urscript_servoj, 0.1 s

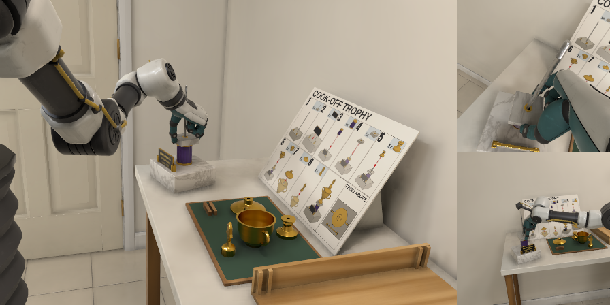R joints 42 4 55 -24 -65 73, 671 -333 128, 30 15 -94, 43 -90 0, 33, tips 14 14 124, 16 79 126, 6 45 63, -10 43 56, -22 41 51. Torso joints 426. Base. Camera -458 -440 498, 94 -1 -34, 1 -100 6
servoj([0.7382, 0.0669, 0.9603, -0.4142, -1.1398, 1.2751])
rq_move(167)
set_thumb([0.014, 0.014, 0.124])
set_index([0.016, 0.079, 0.126])
set_middle([0.006, 0.045, 0.063])
set_ring([-0.010, 0.043, 0.056])
set_little([-0.022, 0.041, 0.051])
set_torso([0.426])
set_base([0.000, 0.000, 0.0000])

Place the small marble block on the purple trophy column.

servoj([0.7376, 0.0668, 0.9585, -0.4158, -1.1385, 1.2761])
rq_move(205)
set_thumb([0.014, 0.022, 0.123])
set_index([0.016, 0.072, 0.125])
set_middle([0.006, 0.044, 0.063])
set_base([0.000, 0.000, 0.0001])
